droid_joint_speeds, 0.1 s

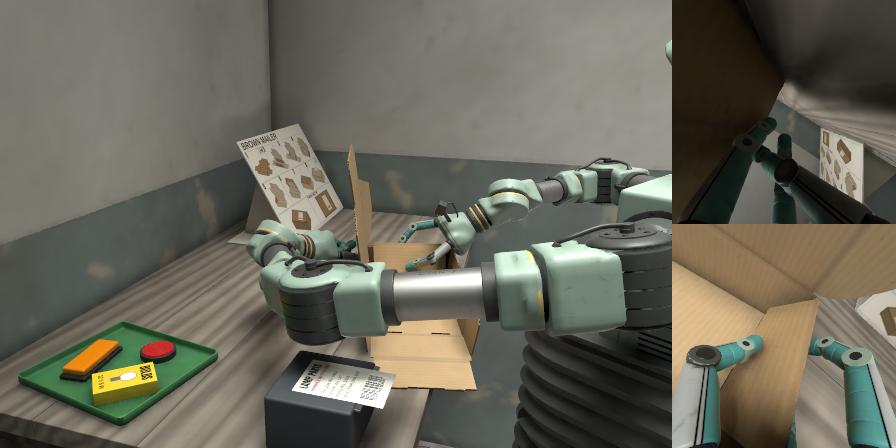R joints 84 37 -91 117 -149 52 -54, 562 3 871, 55 61 -56, 74 -67 0, 48, tips 0 -35 146, 25 18 146, -23 19 145. L joints 77 42 -80 71 -51 59 64, 637 119 884, 21 -91 -36, 34 41 -85, 29, tips 0 -33 130, 13 -12 155, -15 -8 156. Torso joints 225. Base. Camera -179 844 1286, 73 -62 -29, -65 -76 0

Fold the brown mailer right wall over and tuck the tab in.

[0.01, 0.07, 0.00, 0.03, 0.05, -0.04, -0.03, 0.68, 0.000, 0.000, 0.000, 0.000, 0.000, 0.000, 0.000, 0.000, 0.000, -0.01, 0.07, -0.01, 0.26, -0.01, -0.20, 0.18, 0.79, 0.000, 0.000, 0.000, 0.000, 0.000, 0.000, 0.000, 0.000, 0.000, 0.000, 0.000, 0.000, 0.00]
